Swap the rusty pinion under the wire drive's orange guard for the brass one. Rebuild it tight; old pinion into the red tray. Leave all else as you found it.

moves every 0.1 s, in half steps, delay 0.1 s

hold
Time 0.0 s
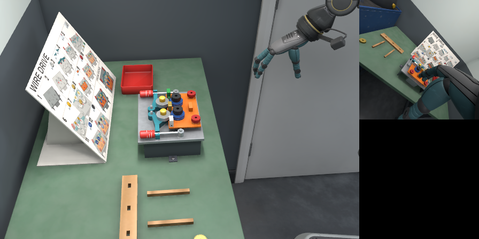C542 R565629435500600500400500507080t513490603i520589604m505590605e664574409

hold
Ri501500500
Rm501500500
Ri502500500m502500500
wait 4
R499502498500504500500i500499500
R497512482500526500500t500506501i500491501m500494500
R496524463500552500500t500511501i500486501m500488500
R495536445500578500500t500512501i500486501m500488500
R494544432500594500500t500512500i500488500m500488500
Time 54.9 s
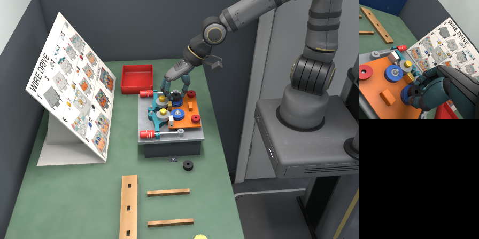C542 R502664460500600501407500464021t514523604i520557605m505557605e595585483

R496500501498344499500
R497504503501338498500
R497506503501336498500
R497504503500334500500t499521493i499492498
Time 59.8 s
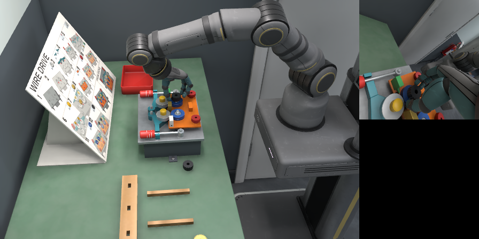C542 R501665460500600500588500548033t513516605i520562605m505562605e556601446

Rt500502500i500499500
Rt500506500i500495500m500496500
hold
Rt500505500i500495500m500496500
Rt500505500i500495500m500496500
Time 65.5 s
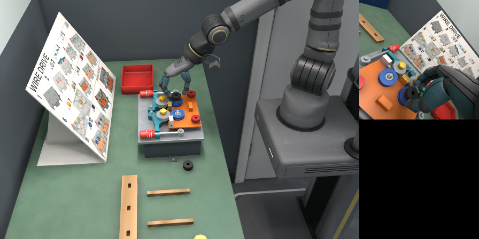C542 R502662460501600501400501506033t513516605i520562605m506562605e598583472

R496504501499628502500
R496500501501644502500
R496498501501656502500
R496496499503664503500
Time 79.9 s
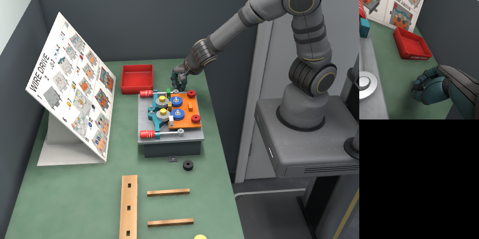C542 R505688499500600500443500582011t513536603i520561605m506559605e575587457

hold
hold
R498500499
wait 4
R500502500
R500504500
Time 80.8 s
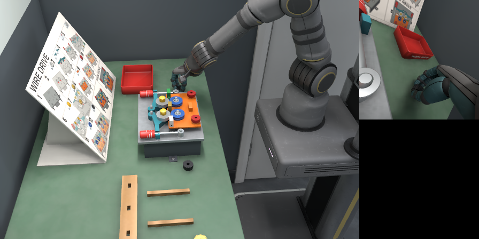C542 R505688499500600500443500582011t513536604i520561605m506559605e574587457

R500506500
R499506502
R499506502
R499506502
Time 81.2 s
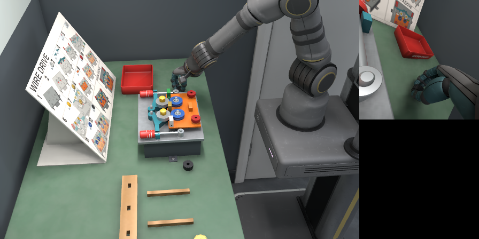C542 R505689499500600500443500582011t513536604i520561605m506559605e574588456

R500500500
hold
R500498500
hold
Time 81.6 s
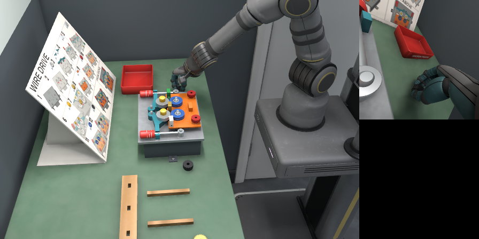C542 R505689499500600500443500582011t513536604i520561605m506559605e574588456

Rt500509497i499493499m499496499
hold
Rt500506498i500495499m500498499
Rt501502500i500499500m500499500
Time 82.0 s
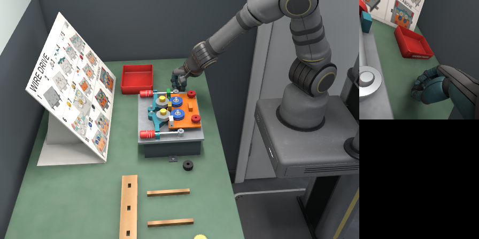C542 R505689499500600500443500582011t512536604i519560605m505559605e574588456

Rt501500500i500501500m501501500
Rt501499500i500502500m500502500
Rt500498499i500503500m500503500
Rt500497500i500503500m500503500
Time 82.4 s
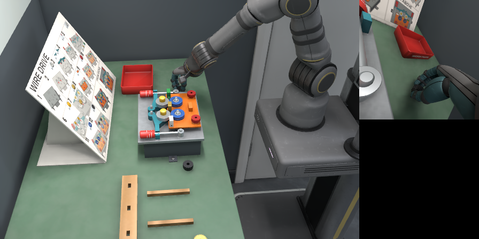C542 R505689499500600500443500582014t513534604i520562606m506561605e574588457

Rt500489500i500507500m500506500
R500496500t500479501i500511500m500511500
R500492500t500480500i500510500m500510500
R500484500t500485500i500505500m500506500
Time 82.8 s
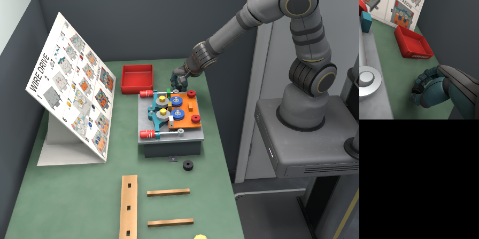C542 R505689499500600500443500582036t513521605i520571606m506569605e574587457

R499476502i500500499m499500500
R499468502i500497500m499497500
R499462502i500496500m500496500
R500462500i500496500
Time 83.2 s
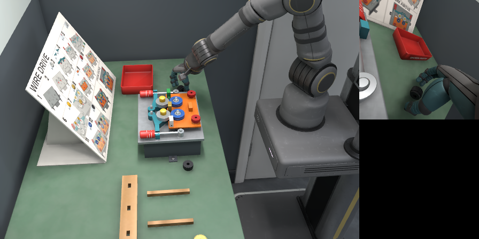C542 R505685499500600500443500582048t513511604i520572605m505571605e578586459

R500466500m500499500
hold
hold
hold
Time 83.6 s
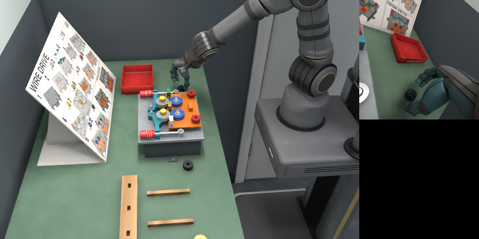C542 R505680499500600500443500582045t513511604i520569605m505569605e581585461

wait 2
Rt500498500i500502500m500498500
Rt499493501i498508501m499487494
Rt500486500i496515500m499475481
Rt500482499i494517499m500471468
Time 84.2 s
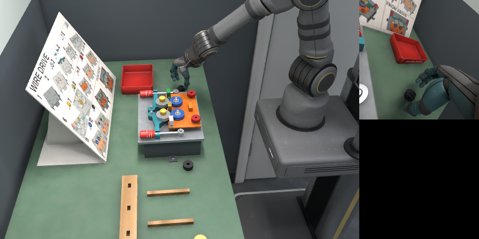C542 R505680499500600500443500582048t513507605i519573606m505562602e581585461

Rt501485498i495513498m501480465
Rt500491498
Rm501498488
Rm500500495
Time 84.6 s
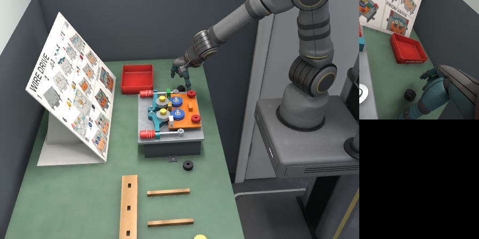C542 R505680499500600500443500582059t513491603i513589604m505537566e581585461

Rt500503501i500499500
Rt500511501i500494501
Rt500517501i500489501
Ri499486501
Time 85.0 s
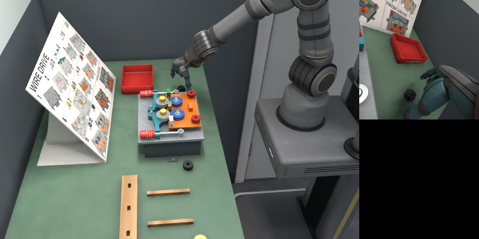C542 R505680499500600500443500582052t513496604i513585605m505537562e581585461

R498498501t500512500i500486500
R499486502500498500500t500506500i500487500
R499470502500494500500t500505500i500498500
R499466504500472500500t500509499i500495500m500500499
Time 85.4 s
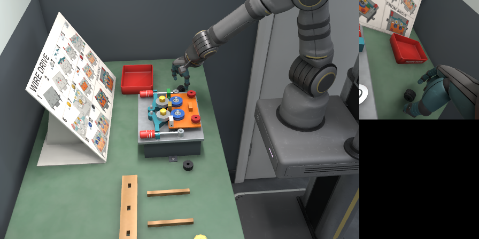C542 R505679499500600500442500582030t513510604i513569605m505537562e582584461

R499474504500444500500t500502500m500499500
R500488506500432500500t500501500i500495500m500499500
R500496506500434500500i500499500m500500501
R498498506500442500500
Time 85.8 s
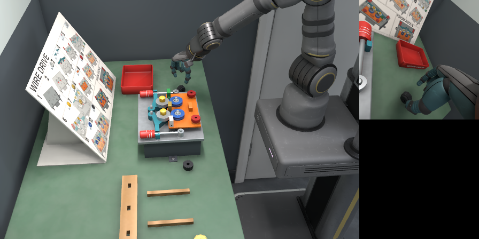C542 R505676499501600499423501564024t513513604i513565605m505536562e588583465

R498500506502448501500
R498502506502450501500
R500502506501452502500
R500502506499450502500
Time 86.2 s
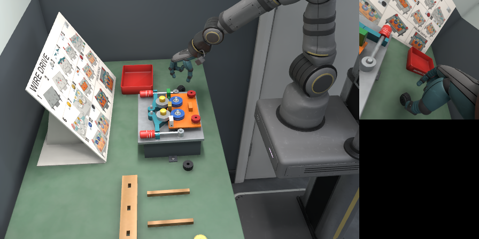C542 R505676500501600500409501541025t513513604i513566605m505537563e588583467

R498502506499440502500
R496504505499428502500
R494502507501420504500
R493506509499408504500
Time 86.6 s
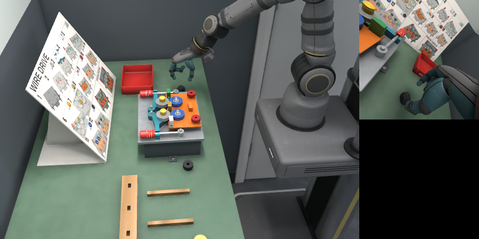C542 R506677501502600500401502510025t513513604i513566605m505537563e585584469

R495510509499394504500
R497524510499396502500
R500542508499416502500
R500552506499444502500
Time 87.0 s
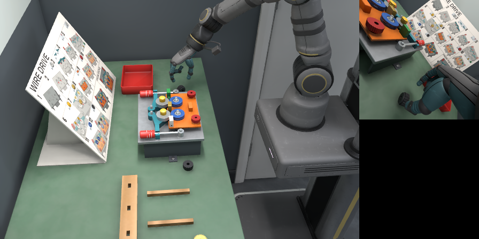C542 R505679502501600500409501459025t513513604i513566605m505537563e574588474

R499556502
R500548500
R500538500
R500526500
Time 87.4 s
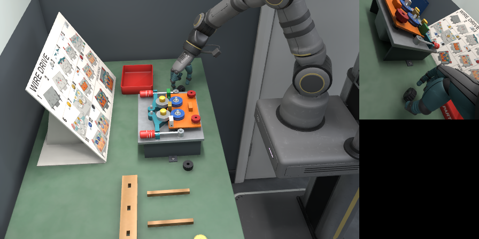C542 R505687503500600500418500443025t513513604i513566605m505537563e567592477

hold
hold
hold
hold
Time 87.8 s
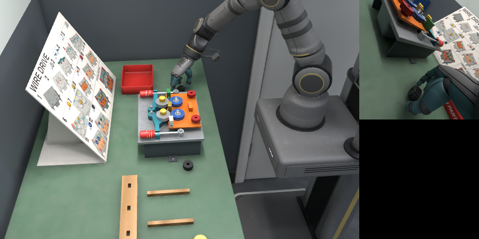C542 R505690503500600500418500443025t513513604i513566605m505537563e566592477

Rt500503500i500497500
Rt500505500i500495500
hold
Rt500504500i500495500
Rt500504500i500496500
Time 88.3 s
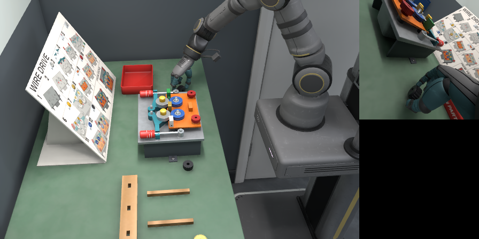C542 R505690503500600500418500443019t513517604i513561605m505537563e566592477

Rt500504500i500496500
Rt500504500i500496500
Rt500504500i500496500
R500496500t500502499i500497499m500500499
R500490500t501507498i501492498m500500498
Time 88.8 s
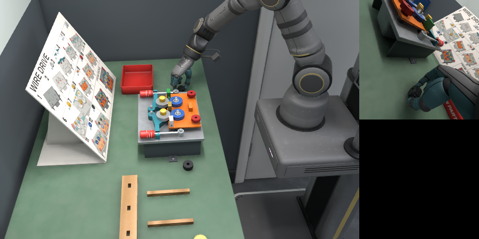C542 R505690503500600500418500443014t513520605i513558606m505537563e567592477

R500474500t501512497i502488497m500500497
R500462500t501513497
R500474500t500513497i501488497m500500497
R500496500t501513497m500500497
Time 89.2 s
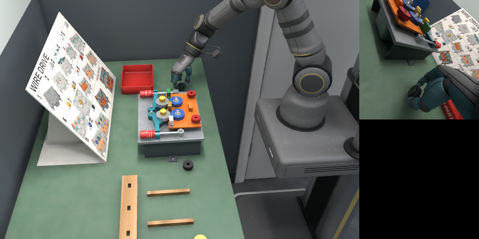C542 R505685503500600500418500443013t513521604i514557605m505537560e569591476

R498518499i501487496
R498526499m500500497
R498524499
R500520500
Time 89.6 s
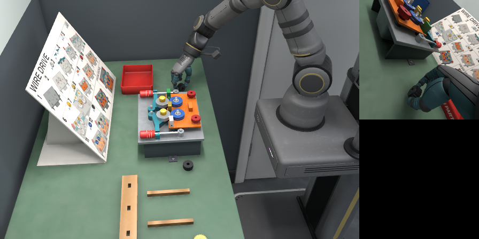C542 R505688503500600500418500443013t513521604i513556605m505537556e567592477

Rm500500498
hold
hold
Rm500501498
hold
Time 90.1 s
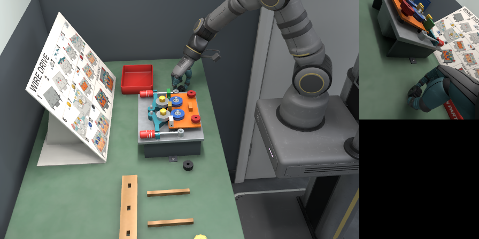C542 R505690503500600500418500443013t513521604i513556605m505538553e567592477

hold
Rt501507499i501494499
Rt500499500i500499500m500499501
Ri500501500
Rt500498500i500502500
Rt500498500i500502500
Rt500497500i500503500
R499496502t500492500i500508500m500500503
R499492502m500500505
R499484502m500499506
